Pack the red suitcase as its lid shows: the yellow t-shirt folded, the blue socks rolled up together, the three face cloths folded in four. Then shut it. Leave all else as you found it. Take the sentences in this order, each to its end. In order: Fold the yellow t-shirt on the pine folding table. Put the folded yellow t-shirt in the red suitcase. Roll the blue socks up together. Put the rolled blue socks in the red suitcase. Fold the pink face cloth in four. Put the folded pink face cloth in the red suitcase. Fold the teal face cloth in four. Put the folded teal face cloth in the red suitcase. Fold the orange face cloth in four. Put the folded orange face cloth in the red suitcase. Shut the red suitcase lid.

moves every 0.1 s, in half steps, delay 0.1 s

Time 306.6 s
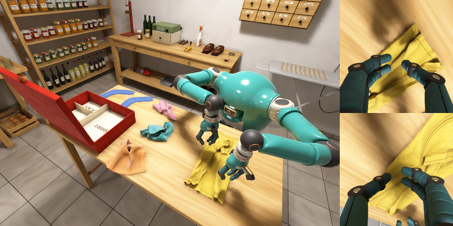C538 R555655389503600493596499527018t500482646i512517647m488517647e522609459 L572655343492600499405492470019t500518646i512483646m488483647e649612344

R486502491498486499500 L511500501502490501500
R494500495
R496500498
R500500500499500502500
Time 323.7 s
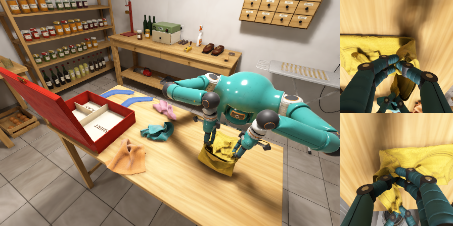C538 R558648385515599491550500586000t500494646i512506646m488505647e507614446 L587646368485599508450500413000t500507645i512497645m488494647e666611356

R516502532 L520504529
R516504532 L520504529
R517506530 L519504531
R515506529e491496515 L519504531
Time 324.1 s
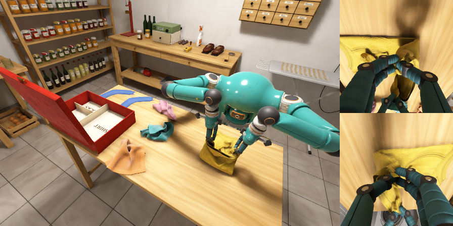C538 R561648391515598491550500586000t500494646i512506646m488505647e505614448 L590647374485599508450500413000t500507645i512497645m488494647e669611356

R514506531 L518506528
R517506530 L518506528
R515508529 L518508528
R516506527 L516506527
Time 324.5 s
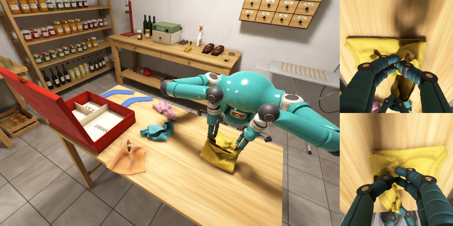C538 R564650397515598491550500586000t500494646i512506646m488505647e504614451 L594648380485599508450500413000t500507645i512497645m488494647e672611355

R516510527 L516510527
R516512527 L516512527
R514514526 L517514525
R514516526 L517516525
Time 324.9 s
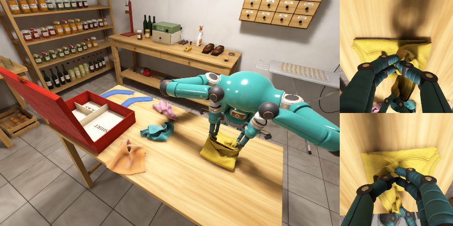C538 R568652403515598491550500586000t500494646i512506646m488505647e503614453 L598650386485599508450500413000t500507645i512497645m488494647e674611355

R512520526 L514520526
R512522526 L515520525
R513522524 L515522525
R513522524 L515522525
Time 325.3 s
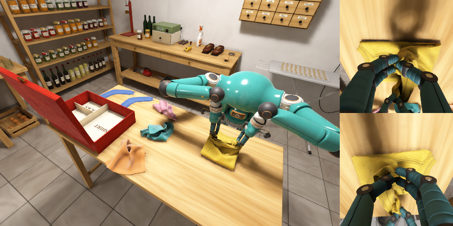C538 R571657410515598491550500586000t500494646i512506646m488505647e502617454 L601655392485599508450500413000t500507645i512497645m488494647e676613355

R511520518 L511520518
R508514512 L508514512
R506506507 L504508506
hold
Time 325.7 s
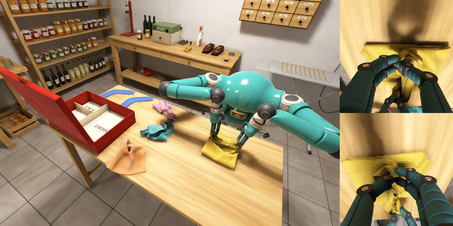C538 R573660413515598491550500586000t500494646i512506646m488505647e501618455 L603658395485599508450500413000t500507645i512497645m488494647e676614355

hold
R500500500
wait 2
R501502503 L503500504
R503502508 L505500509
R507504514 L507502514
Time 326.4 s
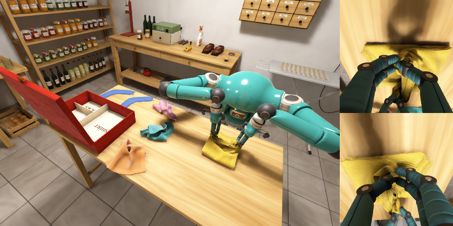C538 R573660413515598491550500587000t500494646i512506646m488505647e501618455 L603658395485599508450500413000t500507645i512497645m488494647e676615355

R508504515 L508502515502500501500
R510506516 L510504516
R510506516 L510506516
R508506515 L508506515
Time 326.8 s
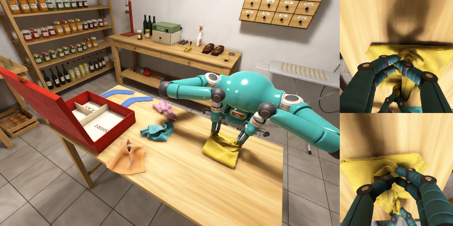C538 R574661416515598491550500587000t500494646i512506646m488505647e501619455 L605659399485598509450500413000t500507645i512497645m488494647e677615355

R507506514 L508506515
R508508515 L508506515
R508510515 L508508515
R509510513 L508508515
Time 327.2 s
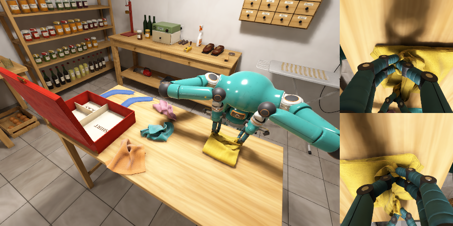C538 R576662419515598491550500587000t500494646i512506646m488505647e501619455 L607660402485598509450500413000t500507645i512497645m488494647e677615355

R508510512 L509508513
R508510512 L508510512
R507512514 L508512512
R507512514 L507512514
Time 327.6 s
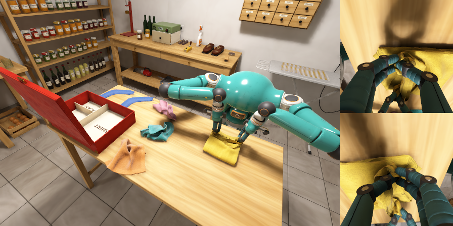C538 R578664422515598491550500587000t500494646i512506646m488505647e501620455 L609662405485598509450500413000t500507645i512497645m488494647e676616355

R506514511 L506514511
R505512509 L505512509
R504508506 L506508507
R503504504 L503504504
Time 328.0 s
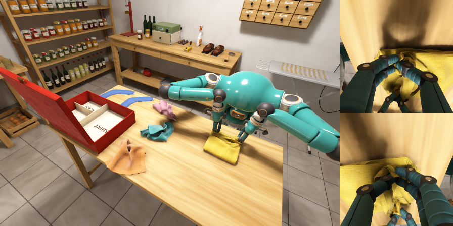C538 R579667425515598491550500587000t500494646i512506646m488505647e501622455 L610665407485598509450500413000t500507645i512497645m488494647e676617355

hold
hold
hold
Rt500527483i500481490 L502500501m500522488
R501500503t500519488i500487493m500485491 L501500503t500482490i500510494m500515492
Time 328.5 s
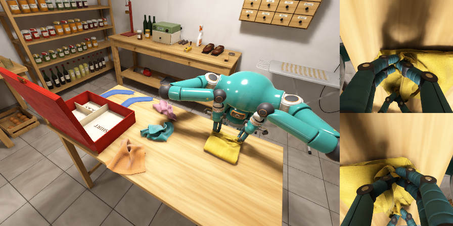C538 R580667425516598491550500587000t500494646i512506646m488505647e501622454 L610665408485598509450500413000t500507645i512497645m488494647e676618355

R503500504499500502500t500502496i500500498m500500497 L501502503t500498497i500497499m500501497
R503500504t500490499i500510500m500511499 L501502503t500509500i500488501m500491499
R503502504t500488500i500511501m500512500 L503500504t500511501i500486502m500490500
Rt500488502i500511502m500512501 L503500504t500512502i500488502m500489501
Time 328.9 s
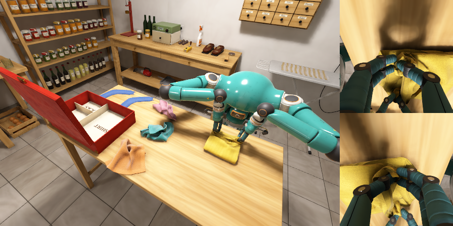C538 R580667426515598491550501587004t500489644i512511645m488510646e502622454 L611666408485598509450500413005t500512644i512490645m488489646e676618355

R501500503t500495501i500505501m500505501 Lt500505501i500495501m500495501
Ri500501500 Lt500501500i500499500m500499500
Ri500499500
Rm500499500
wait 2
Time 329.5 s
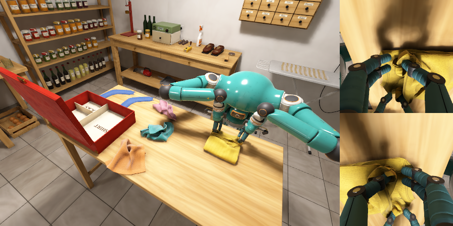C538 R580668426515598491550501587019t500481645i512517646m488517647e502622454 L611666409485598509450500413019t500519645i512483647m488483647e676618355

R500484500 L500484500
R499468502 L502470501
R499460502 L500462500
R498462499 L499462497
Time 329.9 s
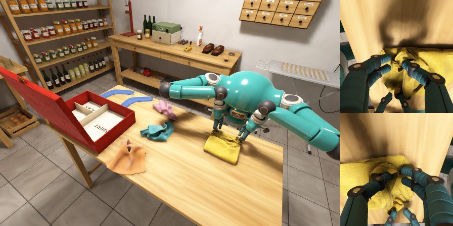C538 R580662426515598491550501587018t500481645i512517646m488517647e502618454 L611660409485598509450500413019t500519645i512483647m488483647e676615355

R492466485 L492466483
R482472472 L485474471
R475478460 L476480458
R472482452 L471482449
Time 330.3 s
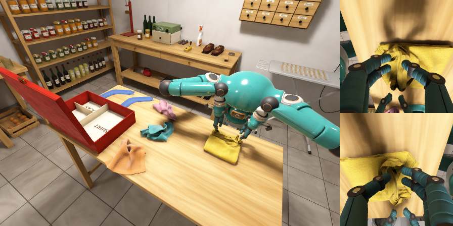C538 R578656422515599491550501587018t500481645i512517646m488517647e502616454 L609655404485598509450500413019t500519645i512483647m488483647e676612355

R471488449 L470488446
R473494450 L470496451
R474500452500500500500 L473500454
R475502455 L474502457
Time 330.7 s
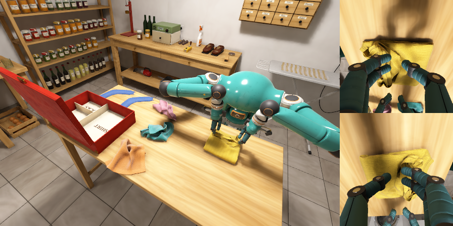C538 R572654411515599491550500587018t500481645i512517646m488517647e502616454 L603653393485598510450501414019t500519645i512483647m488483647e676613355

R475504455500500500500 L474506457
R477508454 L472508456
R477512454 L471510458
R479512455 L471514458
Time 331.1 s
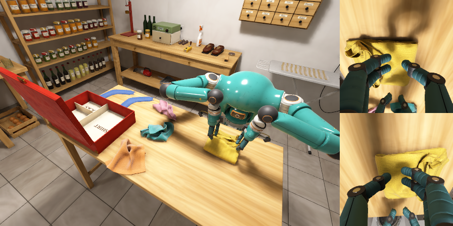C538 R566655402515599492550500587018t500481645i512517646m488517647e503618452 L597654384485598510450501413019t500519645i512483647m488483647e674615355

R482512463 L477514465
R487512472 L485512475
L492506488
R497502496 L497502496
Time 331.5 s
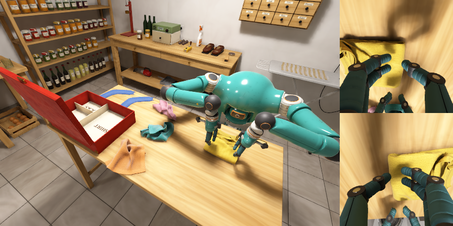C538 R563658394515599492550500587018t500481645i512517646m488517647e504621450 L592656377485598510450501413019t500519645i512483647m488483647e672617355

hold
hold
R501500498504500497500t500496500i500505500m500505500 L498500499t500504500i500496500m500496500
R503500495504500495500t500494500i500507500m500507500 L495500497504500497500t500507500i500494500m500493500
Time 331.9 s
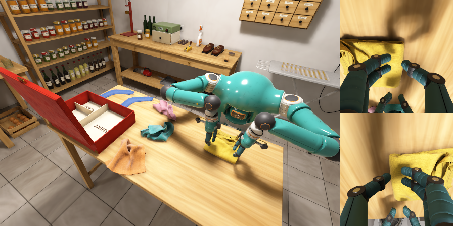C538 R562658394515599492550500587019t500481645i512517646m488517647e504621450 L592656377485598509450501413019t500519645i512482647m488483647e671617355

R503504495506500496500 L495504497509500495500t500506500i500494500m500494500
R501508494509500495500t500497500 L495508497509500495500
R503510495510500493500 L495510497509500495500
R502512496510500493500 L494512499509500495500
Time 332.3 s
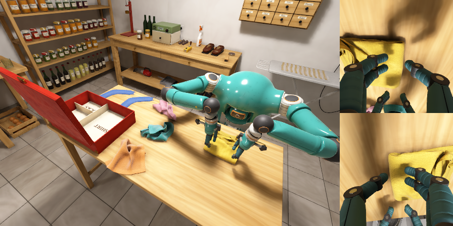C538 R563659393519598497550493586031t500476646i512523646m488524647e505622449 L591658377488598514450507414032t500525646i512476647m488476647e670618355

R500516496509500495500 L496514500509500495500
R502516496509500495500 L498518499509500495500
R502518496509500495500 L498518499509500495500
R501520498509500495500 L498520499509500495500
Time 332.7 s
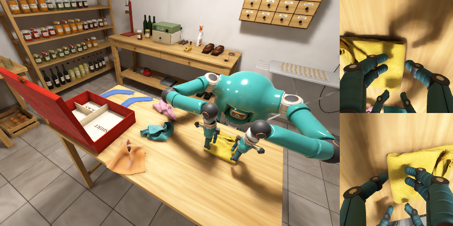C538 R563662393523597504549485586031t500475646i512524646m488524647e506624447 L590661377492597521450515414032t500525646i512476647m488476647e668620355

R500522500507500494500 L498520499507500494500
R500522500504500495500 L499522502506500496500
R502520501 L501520503
R502516501 L501516503
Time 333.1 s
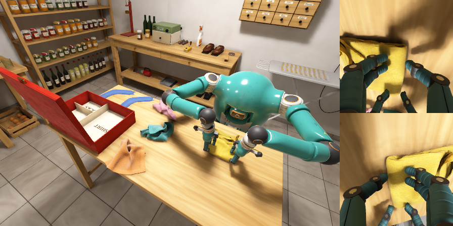C538 R563667393526596509549479585031t500475646i512524646m488524647e506627446 L590665377495596526451521415032t500525646i512476647m488476647e666623355

R501508503502500501500 L502508501
L500504500
R500500500
hold
hold
